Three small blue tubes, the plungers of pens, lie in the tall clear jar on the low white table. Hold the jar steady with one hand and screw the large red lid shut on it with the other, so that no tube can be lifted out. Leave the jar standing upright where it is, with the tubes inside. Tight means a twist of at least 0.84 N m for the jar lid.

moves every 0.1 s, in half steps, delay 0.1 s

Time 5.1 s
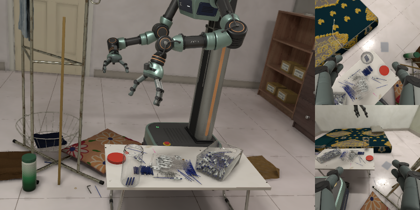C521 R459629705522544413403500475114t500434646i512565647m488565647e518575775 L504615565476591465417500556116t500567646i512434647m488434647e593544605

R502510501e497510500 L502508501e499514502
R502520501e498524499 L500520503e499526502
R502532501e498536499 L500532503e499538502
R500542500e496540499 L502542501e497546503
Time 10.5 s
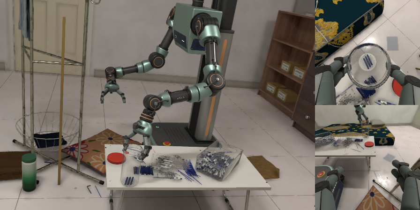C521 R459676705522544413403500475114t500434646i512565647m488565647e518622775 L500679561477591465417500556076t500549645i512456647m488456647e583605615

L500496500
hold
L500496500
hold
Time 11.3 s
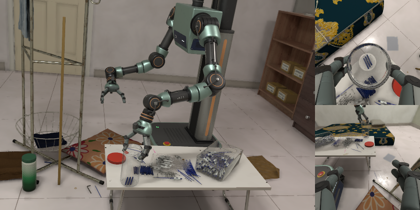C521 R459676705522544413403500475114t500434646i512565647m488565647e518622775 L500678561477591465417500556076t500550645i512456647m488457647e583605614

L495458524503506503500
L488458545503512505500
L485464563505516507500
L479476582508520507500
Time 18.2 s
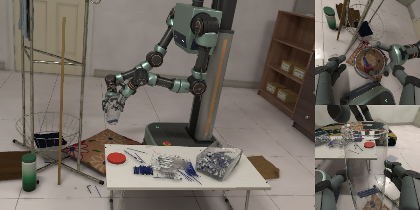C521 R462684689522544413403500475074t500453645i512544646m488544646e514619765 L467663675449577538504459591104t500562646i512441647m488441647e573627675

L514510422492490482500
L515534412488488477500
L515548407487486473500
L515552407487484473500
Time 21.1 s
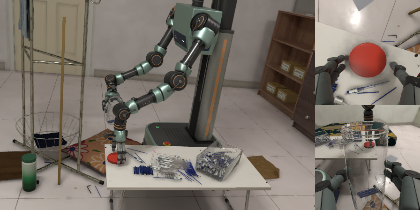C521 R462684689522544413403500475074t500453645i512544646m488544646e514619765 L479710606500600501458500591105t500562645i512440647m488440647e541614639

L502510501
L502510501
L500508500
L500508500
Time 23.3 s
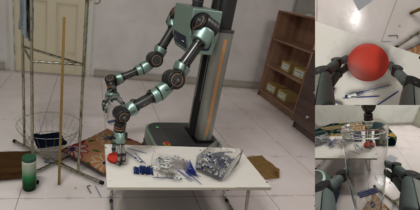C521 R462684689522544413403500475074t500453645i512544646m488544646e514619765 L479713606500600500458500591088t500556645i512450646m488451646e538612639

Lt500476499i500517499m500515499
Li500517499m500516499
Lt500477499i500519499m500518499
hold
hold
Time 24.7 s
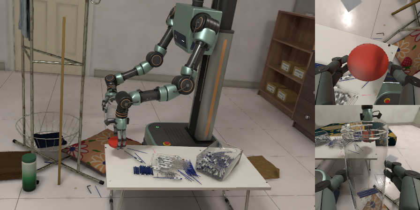C521 R462684689522544413403500475074t500453645i512544646m488544646e514619765 L477694618495599513463487592085t500553646i512451647m488452646e552619640

L488434585529508509500
L486432586529510509500
L488436585526510510500
L488438585526508510500
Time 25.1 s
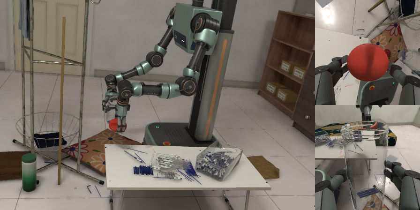C521 R462684689522544413403500475074t500453645i512544646m488544646e514619765 L474680637490594533471465589085t500553646i512451647m488452646e556621643

L488440585525508508500
L485446585519506506500
L482452585513504503500
L483462578
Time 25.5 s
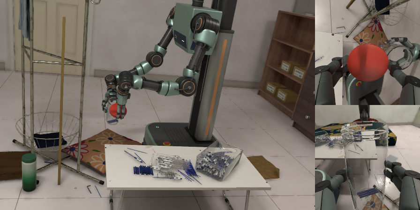C521 R462684689522544413403500475074t500453645i512544646m488544646e514619765 L471667655487586549478450583085t500553646i512451647m488452646e555622649

L482470572
L486482559502500501500
L489488546
L495494530
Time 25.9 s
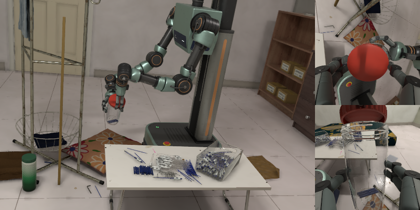C521 R462684689522544413403500475074t500453645i512544646m488544646e514619765 L467661671487585551479447582085t500553646i512451647m488452646e551624660

L497496516
L499498507
hold
hold
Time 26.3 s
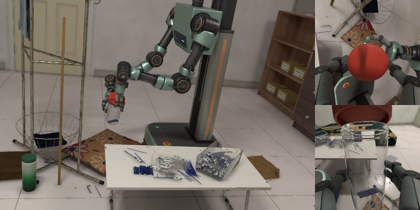C521 R462684689522544413403500475074t500453645i512544646m488544646e514619765 L466660675486585552479447582085t500553646i512451647m488452646e550624664

hold
L499502502501500498500
L497506503
L496508505
L498508506
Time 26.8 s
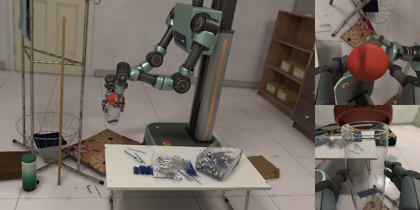C521 R462684689522544413403500475074t500453645i512544646m488544646e514619765 L466661675487584552479446582085t500553646i512451647m488452646e550623664

L499504507498500499500
L499500510496500499500
L498500511491500498500
L501502508487500497500
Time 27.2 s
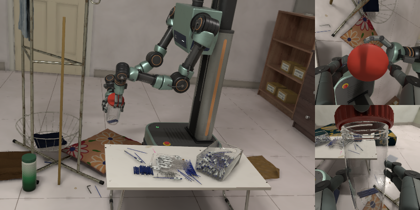C521 R462684689522544413403500475074t500453645i512544646m488544646e514619765 L465663677488585551478448583085t500553646i512451647m488452646e549623666

L500504506487500497500
L500504503491500498500
L500504503496500499500
L500504503
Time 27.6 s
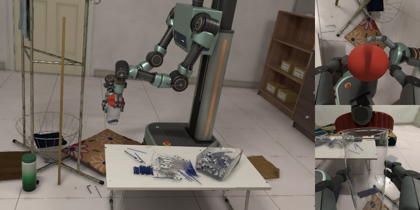C521 R462684689522544413403500475074t500453645i512544646m488544646e514619765 L465664678490589544477455586085t500553646i512451647m488452646e548623671

L500506503
L502506504
R500498500 L502496501
R501496498 L501496498
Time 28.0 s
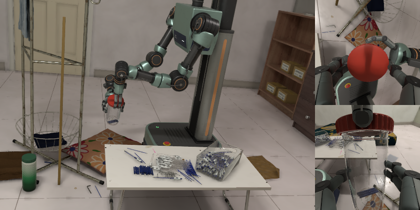C521 R462684689522544413403500475074t500453645i512544646m488544646e514619765 L465665678490589544477455586084t500553645i512452647m488452646e548623672

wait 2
R502498501 L502498501
hold
L502498501499504502500
L502500501496522510500
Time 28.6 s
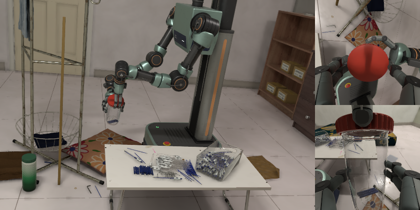C521 R462684689522544413403500475074t500453645i512544646m488544646e514619765 L465664678490589544478455587084t500553646i512452647m488452646e548623672

L502500501494544522500
L502500501492566533500
L500500500491584540500
L500498500489592543500
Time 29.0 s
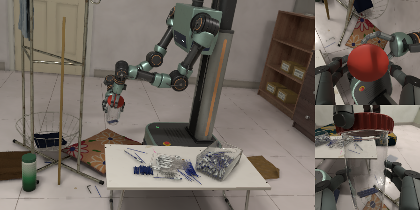C521 R462684689522544413403500475074t500453645i512544646m488544646e514619765 L465665678490589543519459589084t500553645i512452647m488452646e548623672

L500498500489592543500
L502498501490592545500
L502500501490592545500
L502500501489592546500
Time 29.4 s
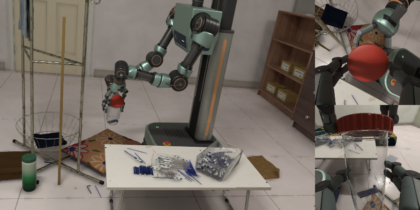C521 R462684689522544413403499475074t500453645i512544646m488544646e514619765 L465664678490589544581481556084t500553646i512452647m488452646e547623672

L502498501489594546500
L502498501489594546500
L502498501490594545500
L502498501490594545500
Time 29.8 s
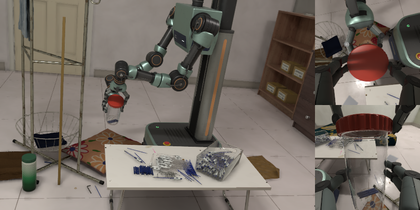C521 R462684689522544413403499475074t500453645i512544646m488544646e514619765 L465665678490590543599515492084t500553646i512452647m488452646e547623672

L502498501489594546500
L502500501489592546500
L502500501489594546500
L502498501489592543500
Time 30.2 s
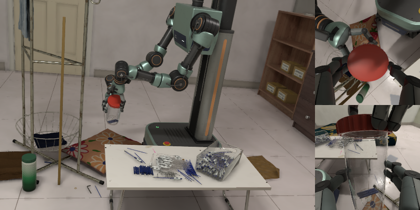C521 R462684689522544413403499475074t500453645i512544646m488544646e514619765 L465665679490590543562540432084t500553646i512452647m488452646e547623672

L502498501489592543500
L502498501490592545500
L503498500490594545500
L503500500489594546500
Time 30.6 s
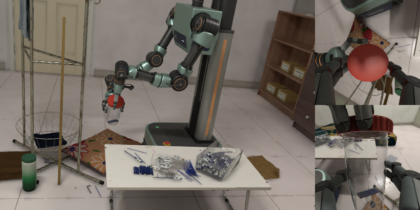C521 R462684689522544413403500475074t500453645i512544646m488544646e514619765 L465665679490589544491543410084t500553645i512452647m488452646e547623672

L502500501489592546500
L502498501489594546500
L500498500489592543500
L500498500491574535500
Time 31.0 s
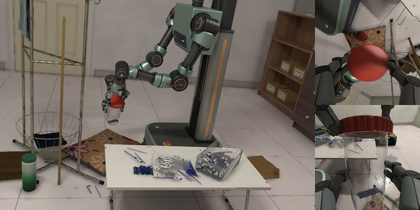C521 R462684689522544413403500475074t500453645i512544646m488544646e514619765 L465665679490589543424522438084t500553645i512452647m488452646e548623672

L502498501493554526500
L502498501497530516500
hold
L501498498500502500500
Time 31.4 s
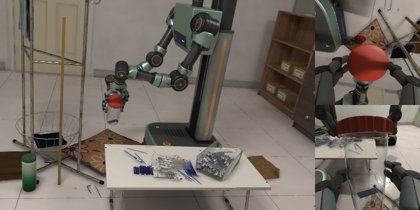C521 R462684689522544413403500475074t500453645i512544646m488544646e514619765 L465665679490590543406505467084t500553646i512452647m488452646e548623672

hold
Lt500482500i500513500m500513500
L502498501t500494500i500504500m500504500
Lt500501500i500499500m500499500
Lt500502500i500498500m500498500
L502498501501496498500t500503500i500497500m500497500
L500498500504478490500t500504500i500496500m500496500
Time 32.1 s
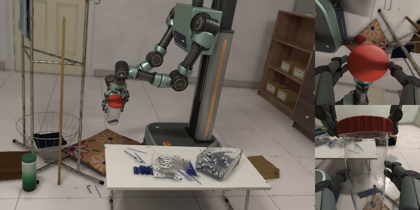C521 R462684689522544413403500475074t500453645i512544646m488544646e514619765 L465665679490590543406506467088t500556645i512450647m488450646e548623672

L501498498504456480500t500507500i500491500m500491500
L500498500508432467500t500504500
L502498501510414458500
L500498500511404454500
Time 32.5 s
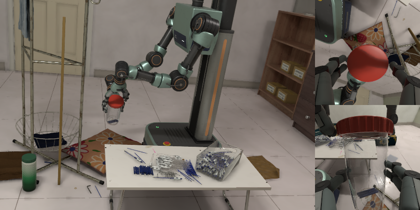C521 R462684689522544413403500475074t500453645i512544646m488544646e514619765 L465665679490589544422520440102t500561645i512442647m488442647e548623672

L502498501509400453500
L502498501509404453500
L502498501511404454500
L500498500512400452500
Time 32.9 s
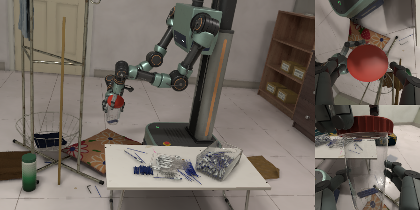C521 R462684689522544413403500475074t500453645i512544646m488544646e514619765 L465665679490590543489542410103t500561645i512440647m488441646e548623672

L500498500511402454500
L500498500510412458500
L500498500509420463500
L500496500508438470500
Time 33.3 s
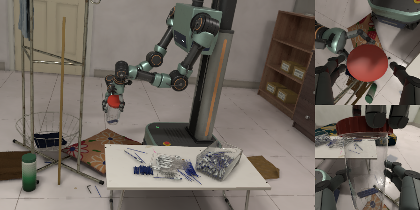C521 R462684689522544413403500475074t500453645i512544646m488544646e514619765 L465665679490590543562540432103t500561645i512440647m488441646e547623672

L499496502504460480500
L499498502502480491500
L500498503
hold
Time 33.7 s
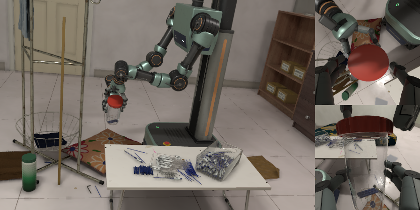C521 R462684689522544413403500475074t500453645i512544646m488544646e514619765 L464665679490590543586530458103t500561645i512440647m488441646e547622672

hold
Lt500495500i500504500m500505500
Lt500494500i500505500
Lm500505500
Li500505500m500506500
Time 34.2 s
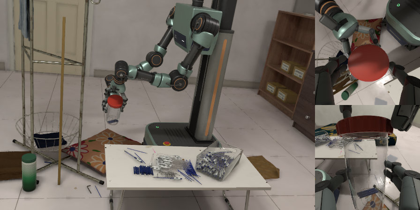C521 R462684689522544413403500475074t500453645i512544646m488544646e514619765 L464665679490590543586530458095t500557645i512444647m488445646e547623672

Lt500498500i500505500m500506500
Lt500503500i500505500m500506500
Li500505500m500506500
Li500505500m500501500
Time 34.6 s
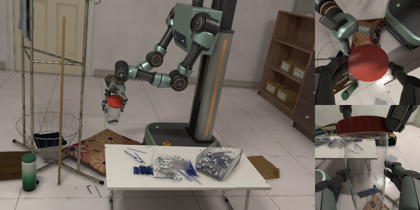C521 R462684689522544413403500475074t500453645i512544646m488544646e514619765 L464665679490590543586530458090t500557645i512449647m488451646e547623672

Li500505500
Li500505500
Lt500489500m500505500
Lt500475499i500515499m500516499
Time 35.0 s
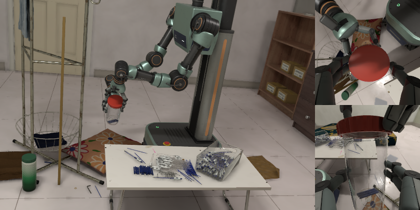C521 R462684689522544413403500475074t500453645i512544646m488544646e514619765 L464665679489589543586530458089t500559645i512453647m488451646e547623672

Lt500462496i500525497m500526497
Lt500460495i500530496m500530496
L500498500500504500500t500460494i500532495m500532495
L500498500498520509500
L502498501494542522500
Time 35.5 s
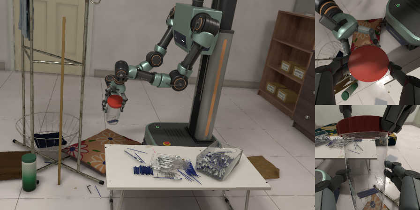C521 R462684689522544413403500475074t500453645i512545646m488544646e514619765 L464665679490589544585530457083t500554645i512454647m488453646e547622672

L503498503492566533500
L503498503491584540500
L503498500490592545500
L503498500490592545500
